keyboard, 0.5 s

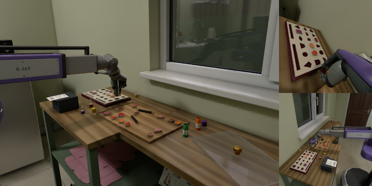R -139 357 1178, 1 100 3, 23 -4 97, 16, tips 15 32 122, 23 63 122, 6 62 124, -9 31 75, -18 32 67. Base. Camera 429, -1 29 96, 100 3 0

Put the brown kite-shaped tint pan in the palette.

> a34 f9 w19 q19 x15
